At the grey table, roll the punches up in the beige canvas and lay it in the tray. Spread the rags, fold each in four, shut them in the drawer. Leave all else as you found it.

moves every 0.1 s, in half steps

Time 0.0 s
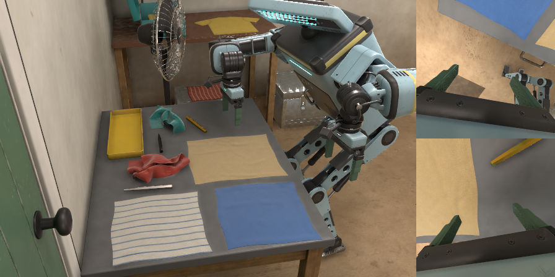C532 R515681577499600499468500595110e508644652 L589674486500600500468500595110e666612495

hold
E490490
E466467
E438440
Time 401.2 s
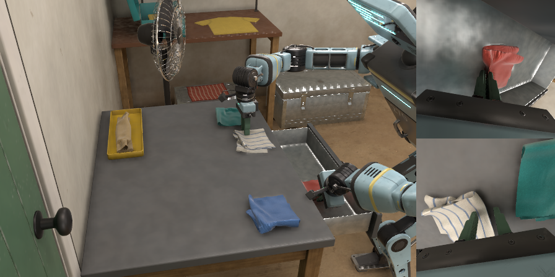C532 R529696576502599490484510598034e582647636 L588724513490581557487442580003e635652422

R500500500502502500500 L500500500500500500510
R502502500504502501500 L502500502500500498506
R502502500506500501500
R500502500506500501500 L500502500502500500510
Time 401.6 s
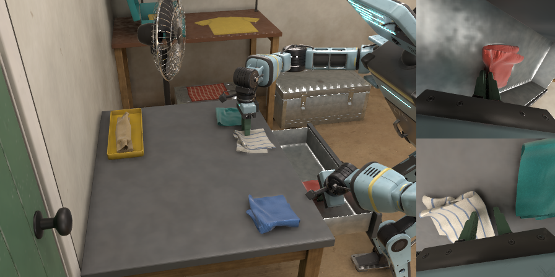C532 R529696576501600493484507598034e582647636 L588724513490581558487442580003e635653422

R500500500506500501500 L500502500502500500500
R500500500506500501500 L500500498500500498511
L501496496
L501494492498500500500
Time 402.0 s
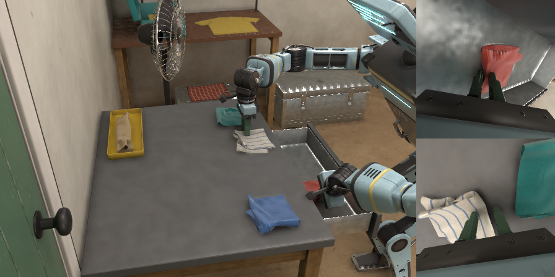C532 R529696576501600496484504599034e581646634 L588724512491581558486441580014e635653422

L502492486
L503486482498500500500
L503478480494500499503
L501472480490500498500
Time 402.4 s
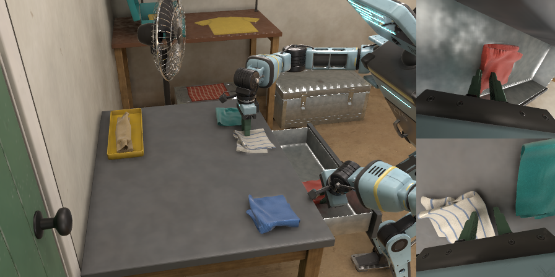C532 R529696576501600496484504599034e581646634 L589720508491583555486444582017e637650420

L502466478488500498500
L502462478488500498500
L502476486e503476496
hold
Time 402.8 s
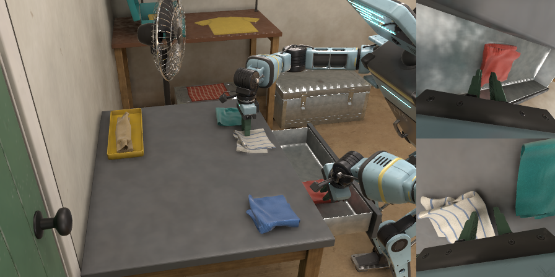C532 R529696576501600496484504599034e581646634 L589714504492587549485450585017e638645419

L500500500
hold
hold
L498478488492500499503
L496456473484500497506
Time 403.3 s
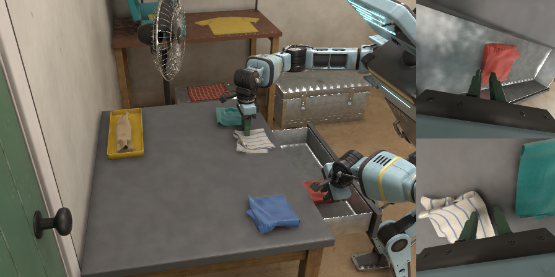C532 R529696576501600496484504599034e581646634 L589713503493588547485452586020e638643419

L493444466482500497500
L491442466482500497500
L488442463482500497500
L484446461482500497504
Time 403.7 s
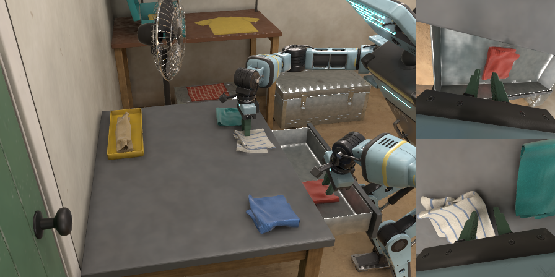C532 R529696576501600496484504599034e581646634 L587700496494593535485464592023e639636418

L481452458482500497500e497462506
L479460458482500497500
L475466453484500497500
L472470451488500496503
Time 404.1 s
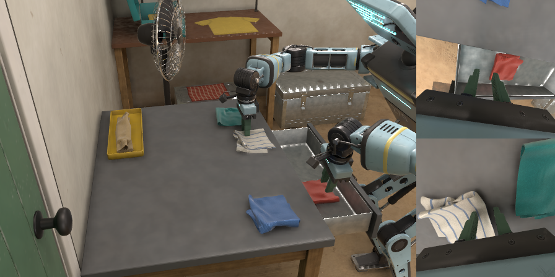C532 R529696576501600496484504599034e581646634 L582691486496597523484477596027e639629419

R500500500 L464474447490500496500
L456476446492500499500
L449478443492500501500
L445480440490500498503
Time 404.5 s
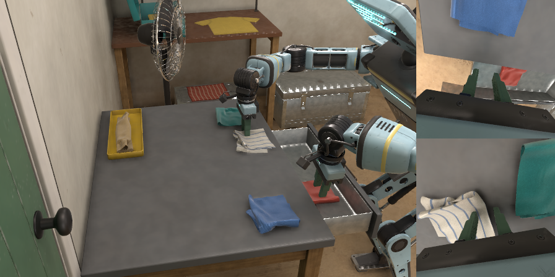C532 R529696576500600496484504599034e581646634 L573685474498599517484483597030e637628421

L443484442490500498500e479486519
L442486446490500498500
L442490448490500498500
L443494452490500498500
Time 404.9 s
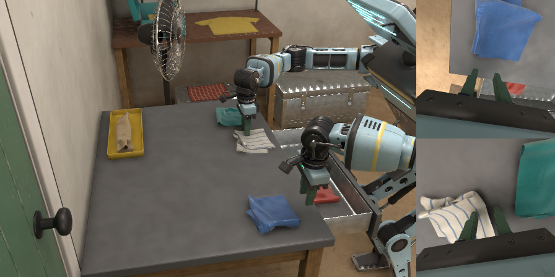C532 R529696576500600496484504599034e581647634 L560682461499600510484490598033e631626426

L442502456492500501500
L443510462494498501500
L443516464
L448520471496500499500e459510542
